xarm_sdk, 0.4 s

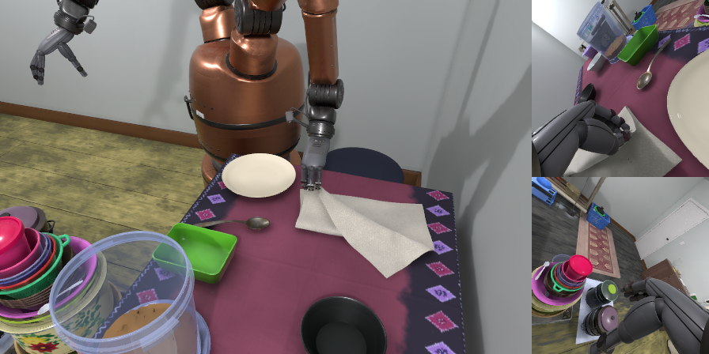R 537 109 273, 0 0 -100, 100 0 0, 81, tips 13 -10 103, 18 89 104, 3 90 105, -11 90 102. L 72 531 63, 0 -1 -100, -65 -76 1, 0, tips 13 -38 102, 17 -49 105, 3 -48 103, -10 -45 102. Camera 464 1132 617, -34 -73 -60, -90 44 -2
right.set_servo_cartesian([537.3, 108.8, 272.8, -180.0, 0.0, 90.0])
right.set_gripper_position(850)
right.move_thumb(12.5, -10.3, 103.3)
right.move_index(17.8, 89.0, 104.3)
right.move_middle(3.3, 89.6, 105.3)
right.move_ring(-10.6, 89.9, 102.2)
left.set_servo_cartesian([72.0, 531.5, 63.2, 179.5, -0.3, -40.9])
left.set_gripper_position(0)
left.move_thumb(12.9, -38.4, 101.6)
left.move_index(17.5, -49.2, 104.9)
left.move_middle(3.3, -47.5, 103.3)
left.move_ring(-10.4, -45.4, 102.2)

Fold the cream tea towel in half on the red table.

right.set_servo_cartesian([537.6, 108.7, 272.8, -180.0, 0.0, 90.0])
left.set_servo_cartesian([56.2, 511.6, 40.6, 179.4, -0.3, -40.5])
left.move_thumb(15.0, -48.9, 96.6)
left.move_index(16.9, -38.6, 100.9)
left.move_middle(3.5, -45.8, 102.5)
left.move_ring(-10.4, -45.3, 102.2)
